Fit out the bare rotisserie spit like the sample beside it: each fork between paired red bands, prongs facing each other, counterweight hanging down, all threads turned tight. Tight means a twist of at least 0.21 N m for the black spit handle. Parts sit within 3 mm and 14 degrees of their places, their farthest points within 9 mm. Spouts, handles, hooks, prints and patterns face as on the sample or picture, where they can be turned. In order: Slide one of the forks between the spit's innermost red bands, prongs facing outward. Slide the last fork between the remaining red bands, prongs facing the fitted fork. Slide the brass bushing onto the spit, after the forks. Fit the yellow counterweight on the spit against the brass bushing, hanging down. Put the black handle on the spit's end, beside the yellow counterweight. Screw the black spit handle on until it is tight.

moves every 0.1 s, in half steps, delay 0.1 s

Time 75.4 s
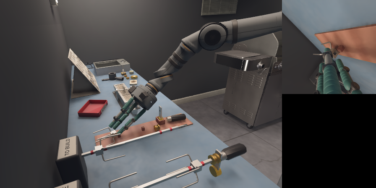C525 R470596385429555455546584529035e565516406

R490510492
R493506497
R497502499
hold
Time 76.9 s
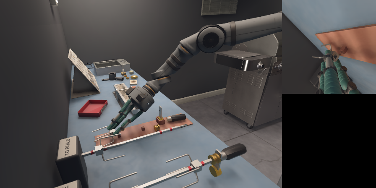C525 R468596384429555455546584530023e563517405

R547452495500510500500
R573466488501516497500
R593476485501520497500
R600482485499518498500
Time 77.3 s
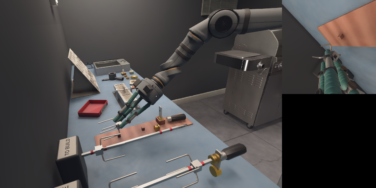C525 R477587383426555462549583526023e573504404

R600488492500512500500
R600492499500508500500
R497506502499500498500
hold
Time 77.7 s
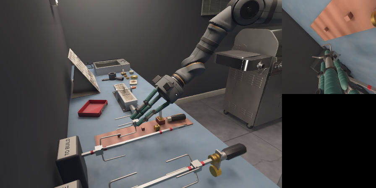C525 R492584381423556469552583521023e584497400

hold
hold
hold
R497500499
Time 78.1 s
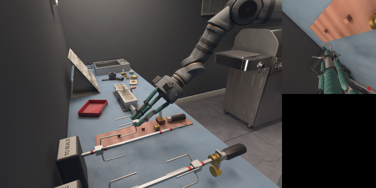C525 R492584381423556469552583521023e584496400

hold
hold
hold
hold
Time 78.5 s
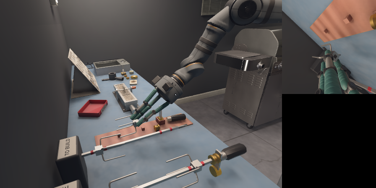C525 R492584381423556469552583521023e584496400

hold
hold
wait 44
R501500502
R501500504
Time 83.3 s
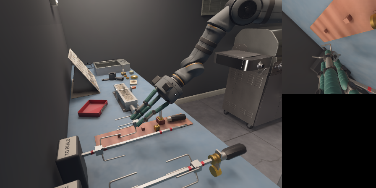C525 R492584381423556469552583521023e584496400

R502502511
R503504512502498499500e487492509
R507504514e477484513
R507504517
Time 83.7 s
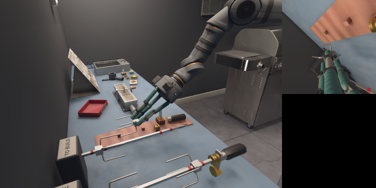C525 R492585383423556469552583521023e583496402

R509504518499500498500
R512500518499498498500e467478519
R514498517499498498500e454464521
R512500511e458470516
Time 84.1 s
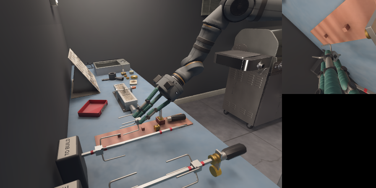C525 R495585387424557468552582522023e579493405

R514496507499500498500e467472512
R519488504e471474510
R523488499e474478508
R521486496500502500500e473476503
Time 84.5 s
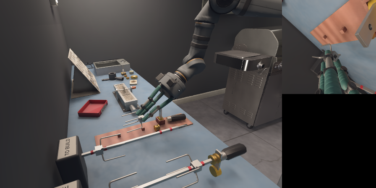C525 R498585389425557468553582521023e571486408

R521486491e478478500
R523482487498502501500e483480499
R525480484499502503500e485478495
R524478482e488478493
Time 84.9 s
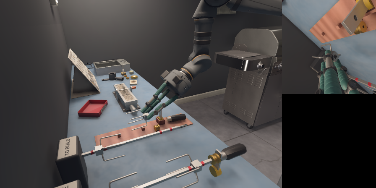C525 R503581388424557469553582520023e566481409

R521480481501502502500
R520482480
R520482482498502501500e494488494
R516484485498502501500e492490498
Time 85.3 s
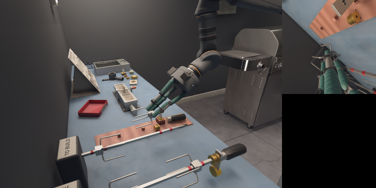C525 R508577383423556470553583520023e565477406

R510490486501502502500
R507494488
R507494496
hold
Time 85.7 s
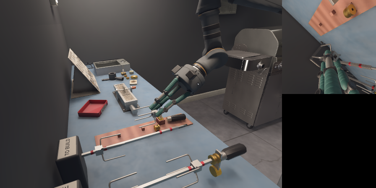C525 R510574380422556472552583520023e563475405

hold
hold
R499500498
hold
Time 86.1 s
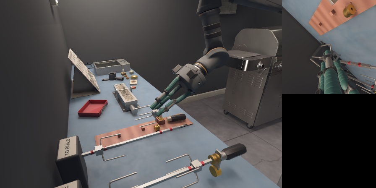C525 R511574380422556471552583520023e564475405

hold
hold
hold
R501500502
R502500506
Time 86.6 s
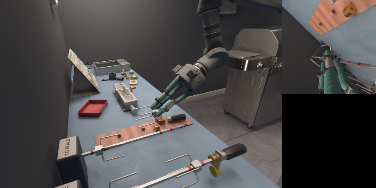C525 R511574380422556471552583520023e563475405

R503502508
R504502509497500499500
R507502510
R509502513
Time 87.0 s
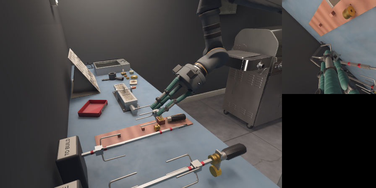C525 R511574382422556471552583519023e564475407

R512504514e514506522
R514504515497502499500e521506522
R518504510e530508516
R522504512e529506515
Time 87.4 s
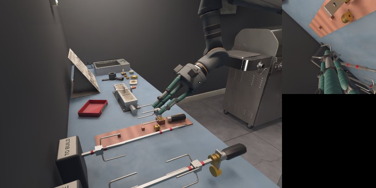C525 R514575385422555471552583518023e567476411

R525504517500500500500e530506516
R530504516e534508516
R532504512e541506511
R535506506e542504506
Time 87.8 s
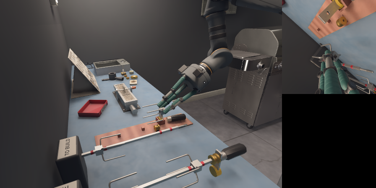C525 R519576388422555471552583517023e574477414

R539506505500500500500e547506505
R541504504e547506503
R541504504
R540506503
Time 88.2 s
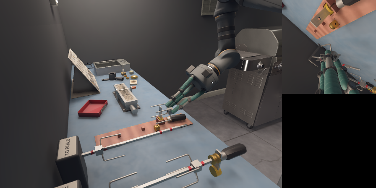C525 R527577389422555471552584517023e584479415

R540506503502500499500e551502490
R539504498e553502475
R538504492e542500484
R533504495502500499500e535502491
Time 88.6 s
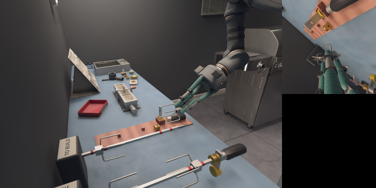C525 R536578389422555471552584518023e593479415

R526504500e532502494
R523504499500498500500e527502497
R517502496e518502498
R511502498e511498498
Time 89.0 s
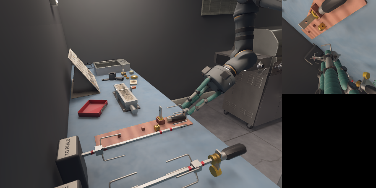C525 R543579388422555471552583519023e600480413

hold
hold
hold
hold
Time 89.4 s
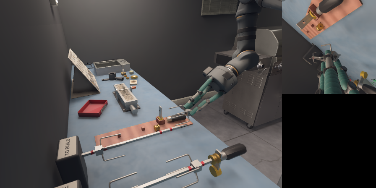C525 R544580388422556471552583519023e601480413

hold
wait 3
R504500488
R510502475
R516504456503500501500
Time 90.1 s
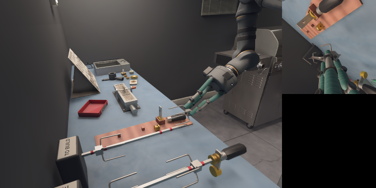C525 R544580387422556471552583519023e602480413

R519506445
R508506447
R495504456
R483502470
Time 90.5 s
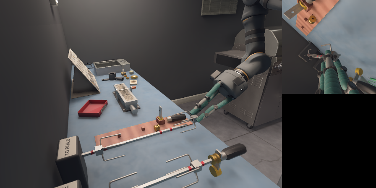C525 R547581377422556472552583520023e603483410

R477502484
R484500494
hold
hold
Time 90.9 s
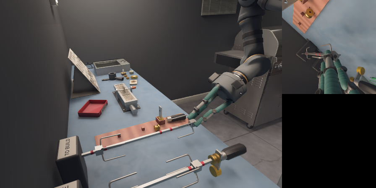C525 R543581373422556471552583520023e598483406

hold
hold
hold
hold
hold
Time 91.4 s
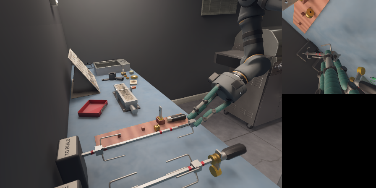C525 R543581373422556472552583520023e598483406

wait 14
R496500501
R490502499497502499500
R489502498
R490502499499500498500
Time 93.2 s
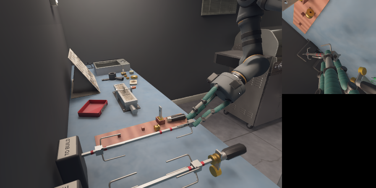C525 R542582373422556471553583519023e597483406

R492500498
R491500497
R491500497
R491500497
